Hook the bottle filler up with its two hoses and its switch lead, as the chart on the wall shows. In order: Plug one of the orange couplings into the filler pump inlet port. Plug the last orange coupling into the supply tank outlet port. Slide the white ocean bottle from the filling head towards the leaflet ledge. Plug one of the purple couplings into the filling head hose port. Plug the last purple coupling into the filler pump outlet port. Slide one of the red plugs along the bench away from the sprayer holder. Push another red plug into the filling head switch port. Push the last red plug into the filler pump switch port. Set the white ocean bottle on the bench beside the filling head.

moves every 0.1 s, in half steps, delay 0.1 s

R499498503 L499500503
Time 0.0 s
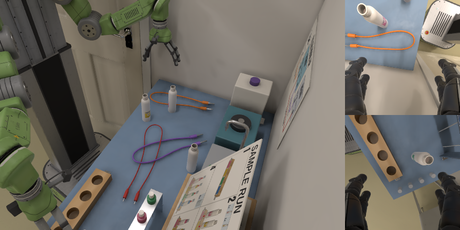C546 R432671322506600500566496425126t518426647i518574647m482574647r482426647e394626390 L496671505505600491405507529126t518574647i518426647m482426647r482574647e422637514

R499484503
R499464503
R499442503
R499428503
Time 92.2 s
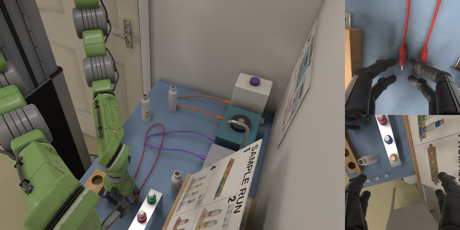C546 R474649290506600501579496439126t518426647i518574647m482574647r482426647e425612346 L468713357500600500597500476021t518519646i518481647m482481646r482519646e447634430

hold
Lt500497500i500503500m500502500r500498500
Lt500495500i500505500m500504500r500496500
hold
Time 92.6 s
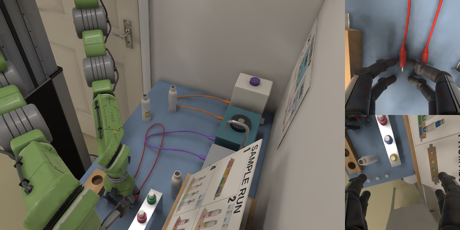C546 R474649290506600501579496439126t518426647i518574647m482574647r482426647e425612346 L468714358500600500597500476019t518517646i518482646m482482646r482518646e447634431

Lt500495500i500505500m500504500r500496500
Lt500495500i500505500m500504500r500496500
Li500505500m500504500r500496500
Lt500501500i500500499m500504500r500496500
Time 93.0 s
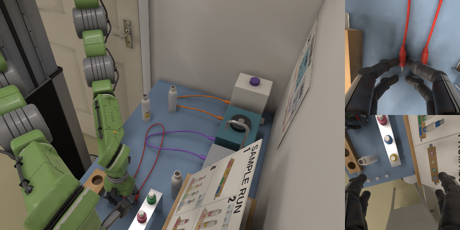C546 R474649290506600501579496439126t518426647i518574647m482574647r482426647e425612346 L468714358500600500597500476009t518512647i518487647m482486646r482513646e447634431

Li500500499m500504500r500496500
Lm500504500r500496500
Lm500504500r500496500
Lm500504500r500496500
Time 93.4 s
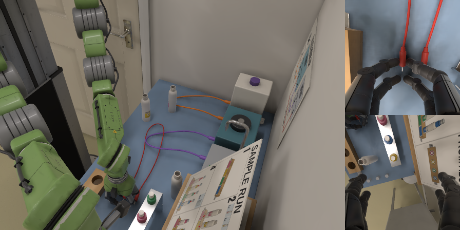C546 R474649290506600501579496439126t518426647i518574647m482574647r482426647e425613346 L468714358500600500597500476010t518513647i518487646m482491646r482509646e447634431

Lm500504500r500496500
Lt500492497i500511496m500510495r500490495
Lt500479489i500528485m500527483r500473483
Lt500469481i500541472m500540469r500460469
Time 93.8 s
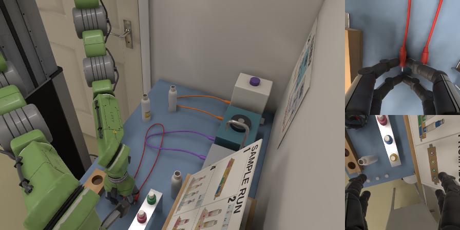C546 R474649290506600501579496439126t518426647i518574647m482574647r482426647e425612346 L468714358500600500597500476006t518511646i518489646m482494646r482506646e447634431

Lt500469480i500542469m500541467r500459467
hold
Lt500474484i500537474m500537472r500463472
Lt500481489i500533478m500533476r500467476
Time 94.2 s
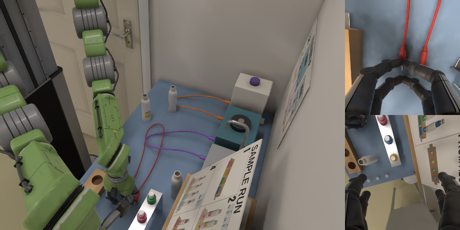C546 R474649290506600501579496439126t518426647i518574647m482574647r482426647e425612346 L468713357500600500597500476000t518505643i518492645m482495645r482504645e447634430

Li500534477m500534475r500466475
Lt500480488i500535476m500535474r500465474
Lt500479487i500536475m500536473r500464473
L499506513t500478487i500536474m500537472r500463472
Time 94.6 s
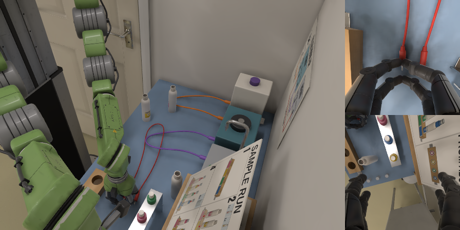C546 R474649290506600501579496439126t518426647i518574647m482574647r482426647e425613346 L468713357500600500597500476000t518505643i518492645m482495645r482505645e447634430

L499504523500502502500t500478486i500537473m500538471r500462471
L498506535t500477485i500538472m500538470r500461470
L497506544500504500500t500476485i500539471m500539469r500461469
L495506552500506500500t500476484i500540470m500540468r500460468
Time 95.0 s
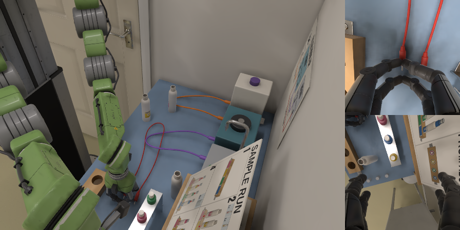C546 R474649290506600501579496439126t518426647i518574647m482574647r482426647e425612346 L468713361500600500597500475000t518505643i518492645m482495645r482504645e446635434

L496506558500506500500
L496508556502506500500
L497512550502504502500t501481488i500534475m500537472r500463472
L498510539502504502500t501485492i500530480m500532477r500467477
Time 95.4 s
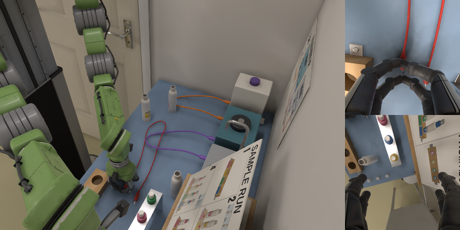C546 R473648290506600501579496439126t518426647i518574647m482574647r482426647e425612346 L468712371501600499596499471000t518502641i518493644m482495645r482504645e444640443

L499510531i500529481m500531478r500468478
Lt500493497i500519489m500521487r500479487
L499500506t500507502i500500499m500500498r500500498
Lt500516504i500487502m500486501r500515501
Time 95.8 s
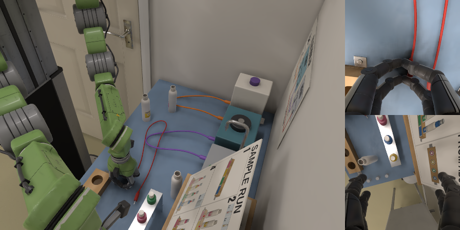C546 R474649290506600501579496439126t518426647i518574647m482574647r482426647e425612346 L468714375500600500595500470000t518504643i518494644m482495645r482505645e443642448

Lt500516504i500486503m500485502r500515502
Li500488502r500513502
Li500494501
Lt500501500
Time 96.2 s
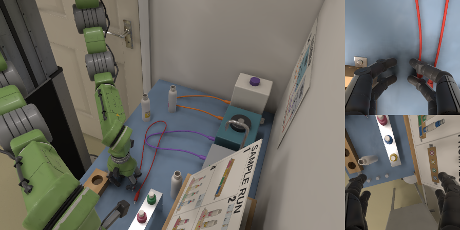C546 R474649290506600501579496439126t518426647i518574647m482574647r482426647e425612346 L468714375500600500595500470023t518520647i518481647m482481647r482519646e443642448

L498496502m500499500r500502500
L498484502
L498470502
L498452502
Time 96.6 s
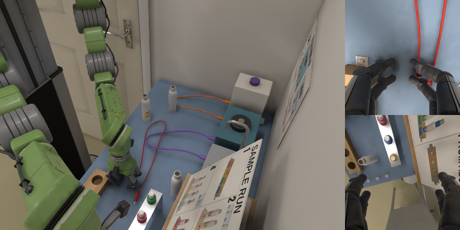C546 R474649290506600501579496439126t518426647i518574647m482574647r482426647e425612346 L468712375500600500595500470024t518520647i518480647m482480647r482521647e443641448

L498444502
L500448502r500499500
L500460502
L500476500
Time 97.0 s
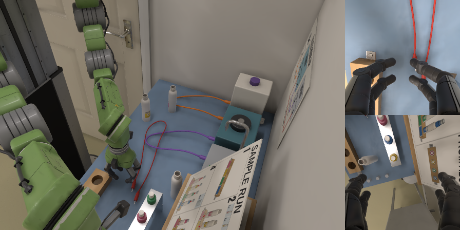C546 R474649290506600501579496439126t518426647i518574647m482574647r482426647e425612346 L467702375500600500595500470025t518520647i518480647m482480647r482521646e443640449

hold
hold
hold
Lt500503501i500496501m500496501r500504501
Lt500517504i500483504m500483504r500518504
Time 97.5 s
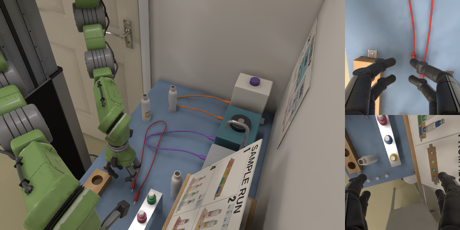C546 R474649290506600501579496439126t518426647i518574647m482574647r482426647e425612346 L468700375500600500595500470025t518520647i518480647m482480647r482520646e443639448

Lt500535504i500464504m500464504r500536504
Lt500544500i500454500m500454500r500546500
Lt500537496i500462496m500462496r500537496
Lt500520496r500522495
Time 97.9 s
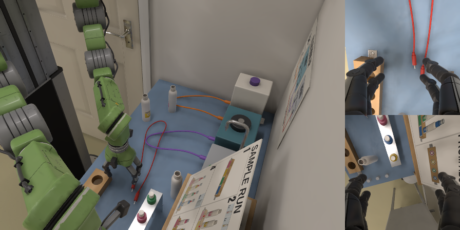C546 R474649290506600501579496439126t518426647i518574647m482574647r482426647e425612346 L468700375500600500595500470089t518553651i518448652m482448652r482552651e443639448

Lt500508497
hold
hold
L499500504t500499500m500500499r500499500
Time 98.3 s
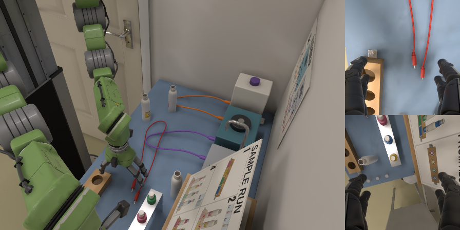C546 R474649290506600501579496439126t518426647i518574647m482574647r482426647e425612346 L468700375500600500595500470126t518573647i518426647m482426647r482574647e443639448

L501502506498502500500t500489500i500506499m500506499r500494500
L502504508498504500500t500487500i500512500m500511500r500488500
L504508509500506500500t500489500m500512500r500489500
L505512511500508500500t500493500i500511500m500512500r500489500
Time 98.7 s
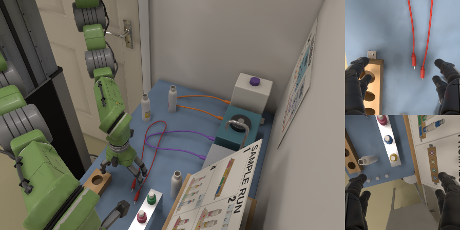C546 R474649290506600501579496439126t518426647i518574647m482574647r482426647e425612346 L468700376500600500595500469115t518564647i518433647m482432647r482567647e443639449

L507514513500508500500t500495500i500511500m500511500r500489500
L507514515500510500500t500495500i500510500m500511500r500489500
L510516516500510500500t500495500i500511500m500511500r500489500
L510518518500510498500t500494500i500511499m500511498r500489498
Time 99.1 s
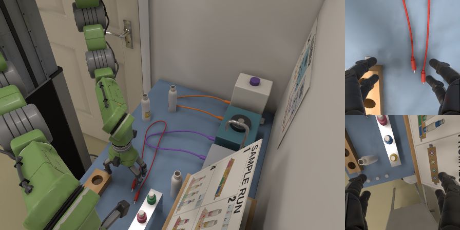C546 R474649290506600501579496439126t518426647i518574647m482574647r482426647e425612346 L469703378499600500593500463094t518556647i518446647m482447647r482553647e443640451

L510516516498510498500t500493500i500510496r500491496
L507514515498510500500t500492500i500504499m500505497r500495497
L506514511500508500500t500492497i500503497m500503497r500498497
L504512507t500499500i500505499m500505499r500495499
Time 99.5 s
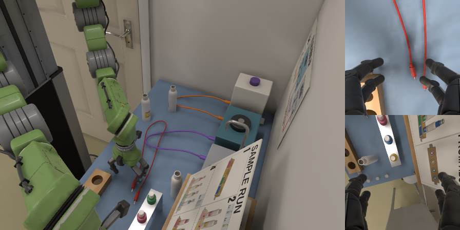C546 R474649290506600501579496439126t518426647i518574647m482574647r482426647e425612346 L472707381500600499590500456074t518548647i518458645m482458645r482542644e443642453

L501510504t500489500i500522494m500521495r500479496
L501506504t500495500i500504500m500504500r500496500
L498504502t500485497i500513498m500513497r500487497
L498500502t500503497i500488501m500488501r500512501
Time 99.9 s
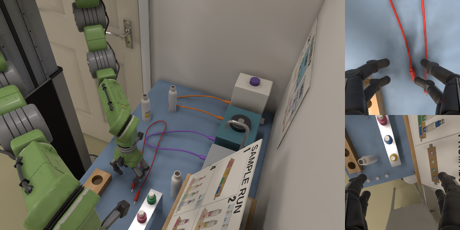C546 R474649290506600501579496439126t518426647i518574647m482574647r482426647e425613346 L472709381500600500589500455051t518538646i518471642m482471641r482529641e443642453

hold
hold
hold
L502506502
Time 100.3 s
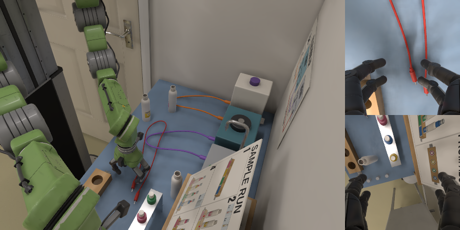C546 R474649290506600501579496439126t518426647i518574647m482574647r482426647e425612346 L472709381500600500589500455063t518541643i518461643m482461642r482539642e443642453

L506512501500502500500
L506516501
L502516502
L499514504
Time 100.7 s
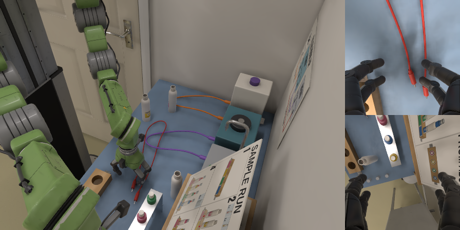C546 R474649290506600501579496439126t518426647i518574647m482574647r482426647e425612346 L473712381500600500589500454066t518541643i518459643m482459642r482541642e444642452

L497508503
L491502506
L484500510t500498497i500502497m500502497r500498497
L480500513t500497499i500504499m500504499r500495499
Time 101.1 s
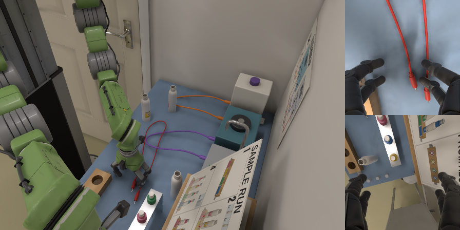C546 R474649290506600501579496439126t518426647i518574647m482574647r482426647e425612346 L473714381500600500589500454066t518541643i518459643m482459642r482541642e443643453

L482500510t500490498i500513498m500513498r500487498
L486502509t500498496i500503495m500503495r500497495
L491504506t500496497i500503499m500503499r500497499
L495508505t500491498i500513496m500513496r500487496
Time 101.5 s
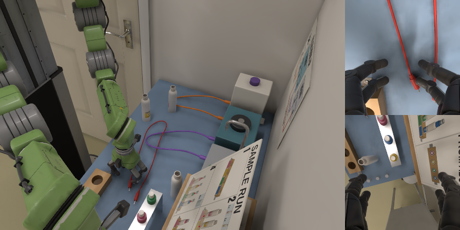C546 R474649290506600501579496439126t518426647i518574647m482574647r482426647e425612346 L469714383500600500589500454050t518534640i518468640m482468639r482532639e442644455

L498508502t500503500i500498497m500498497r500502497
L500508502t500502495i500498494m500498494r500506500
L504508499t500503493i500494494m500494494
L504506499t500498493i500500496m500500496
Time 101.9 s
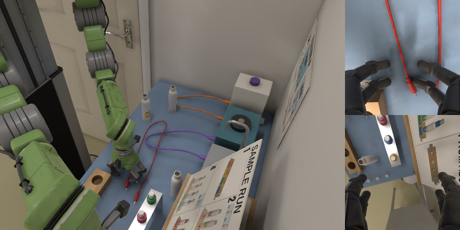C546 R474649290506600501579496439126t518426647i518574647m482574647r482426647e425612346 L469716383500600500589500454048t518534638i518470635m482470635r482531636e442644455

L504506499t500497496i500503497m500503497
L506508501t500496498i500504499m500504499
L506508501t500494500i500505500m500505500
L504508501t500493500i500505500m500505500r500506502
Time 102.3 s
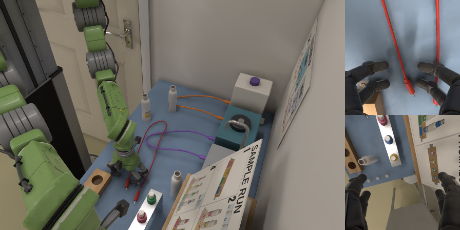C546 R473648290506600501579496439126t518426647i518574647m482574647r482426647e425613346 L470717383500600499589499454044t518531630i518471631m482471630r482532636e442644454

L504506501t500496500i500505500m500505500
L506506501t500495500i500505500m500505500
L506506501t500497500i500505500m500505500
Lt500498500i500505500m500505500
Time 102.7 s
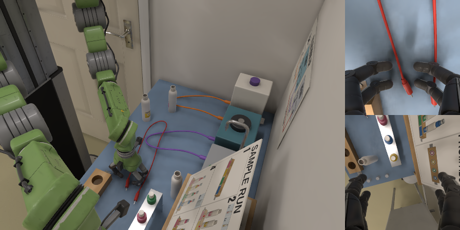C546 R473649290506600501579496439126t518426647i518574647m482574647r482426647e425613346 L471717382500600499589499454032t518524630i518476631m482477630r482530635e443644454

Lt500499500i500505500m500505500
Lt500498500i500505500m500505500
Lt500497500i500505500m500505500
Lt500497500i500505500m500505500
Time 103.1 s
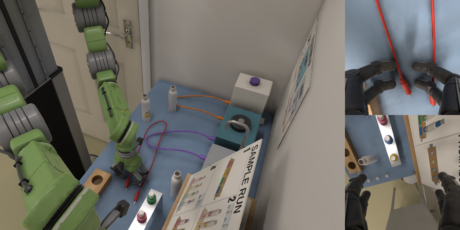C546 R473649290506600501579496439126t518426647i518574647m482574647r482426647e425613346 L471717382500600499589499454023t518522631i518482631m482482631r482529635e443644454

Lt500497500i500505500m500505500
Lt500497500i500505500m500505500
Lt500497500i500505500m500505500
Lt500497500i500505500m500505500
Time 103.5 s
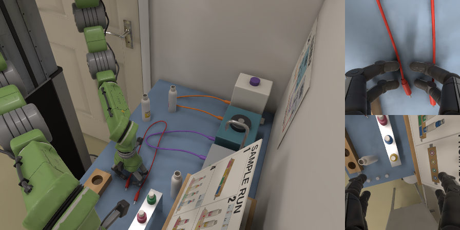C546 R473649290506600501579496439126t518426647i518574647m482574647r482426647e425613346 L471717382500600499589499454014t518518631i518488631m482488631r482529635e443644454

Lt500497500i500505500m500505500
Lt500496500i500505500m500505500
Li500505500m500505500
Lt500496500i500505500m500505500
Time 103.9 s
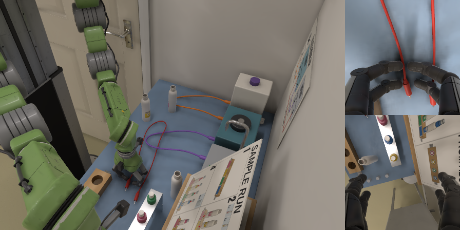C546 R473648290506600501579496439126t518426647i518574647m482574647r482426647e425612346 L471717382500600499589499454004t518514631i518493631m482494631r482529635e443644454

Lt500496500i500505500m500505500
Lt500496500
Lt500496499
Lt500495499
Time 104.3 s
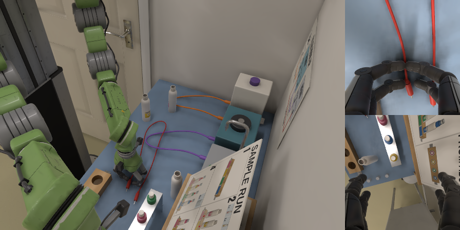C546 R473648290506600501579496439126t518426647i518574647m482574647r482426647e425612346 L471717382500600499589499454000t518511632i518497632m482499631r482529635e443644454

Lt500498498i500505497m500502499r500503500
Lt500490493i500516489m500513491r500489495
Lt500483487i500526478m500522481r500476488
Lt500479483i500530471m500524476r500469483
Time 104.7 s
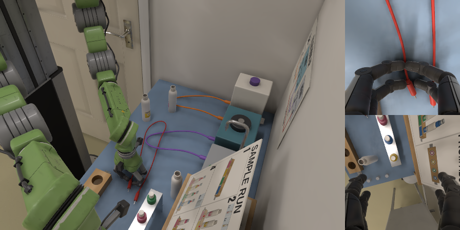C546 R474649290506600501579496439126t518426647i518574647m482574647r482426647e425613346 L472717382500600499589499454000t518510632i518497632m482502629r482529634e443644453

Lt500477482r500472482
hold
Lr500475484
Lm500524476
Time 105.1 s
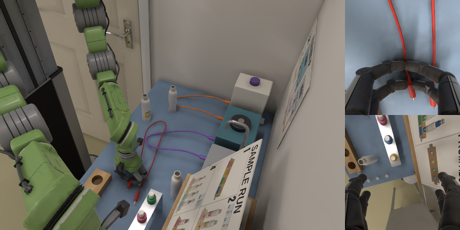C546 R474649290506600501579496439126t518426647i518574647m482574647r482426647e425612346 L472717382500600500589500454000t518510632i518498632m482503629r482524630e443644453

hold
hold
hold
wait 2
L501498512500498500500
